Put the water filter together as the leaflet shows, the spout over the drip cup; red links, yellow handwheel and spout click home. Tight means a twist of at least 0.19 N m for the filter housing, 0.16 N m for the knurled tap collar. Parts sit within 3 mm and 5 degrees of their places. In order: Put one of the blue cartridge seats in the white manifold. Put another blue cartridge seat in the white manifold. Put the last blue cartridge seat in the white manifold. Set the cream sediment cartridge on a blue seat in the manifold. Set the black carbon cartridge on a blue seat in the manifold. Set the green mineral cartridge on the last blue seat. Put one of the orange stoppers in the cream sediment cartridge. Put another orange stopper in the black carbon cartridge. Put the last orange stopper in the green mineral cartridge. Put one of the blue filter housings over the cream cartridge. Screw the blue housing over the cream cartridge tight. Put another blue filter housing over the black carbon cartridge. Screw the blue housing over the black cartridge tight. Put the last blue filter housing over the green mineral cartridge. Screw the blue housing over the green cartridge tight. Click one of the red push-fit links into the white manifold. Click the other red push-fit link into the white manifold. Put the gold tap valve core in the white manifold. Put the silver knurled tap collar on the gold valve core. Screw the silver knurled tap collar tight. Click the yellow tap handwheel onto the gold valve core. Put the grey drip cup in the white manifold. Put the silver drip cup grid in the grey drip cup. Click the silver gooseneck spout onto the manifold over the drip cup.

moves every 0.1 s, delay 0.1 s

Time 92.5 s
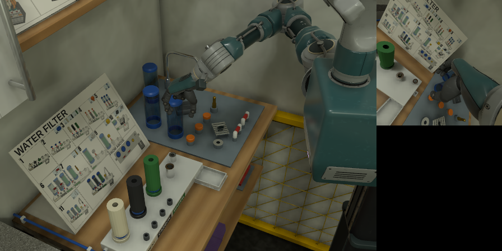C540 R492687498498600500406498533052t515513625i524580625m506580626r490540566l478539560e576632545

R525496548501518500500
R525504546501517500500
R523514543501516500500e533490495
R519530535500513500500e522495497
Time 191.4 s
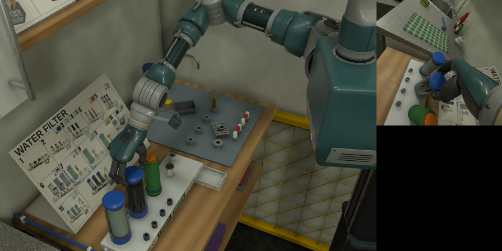C540 R460693434500600500427500432051t514514624i523580625m506579625r491541557l479541552e517611516

R501499498501532500500r499501499l500501499
R501499498501541500500e497530495
R501499498500549500500
R501499498500553500500r500502499e482522473
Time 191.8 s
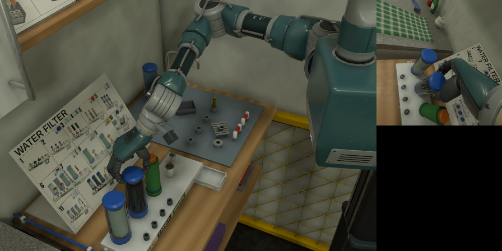C540 R460693434500600500404500471051t514514624i523580625m506579625r490541557l478542551e516618515

R501499498501555500500
R501498498501556500500e476514458
R501499498501557499500t504522497
R501499498501556499500e480512454
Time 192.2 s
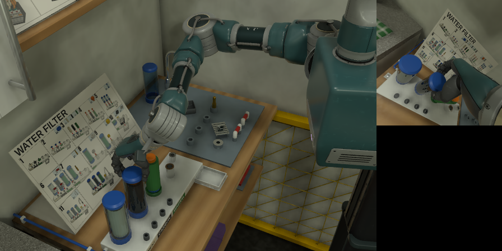C540 R460693434500600499418500557051t513514624i523579625m506579625r490543556l478542551e506628498

R502499498501556499500e481498455
R502499498501556499500e482487456
R501499498501546499500e487486465
R501499498501525499500
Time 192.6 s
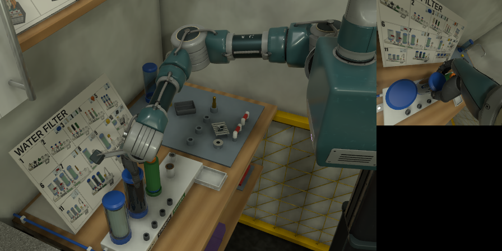C540 R460693434499600499472500596051t514514625i523580625m506580625r490543556l478542551e501627484

hold
Rt506521496
hold
Rt503512499i500494500m500494499
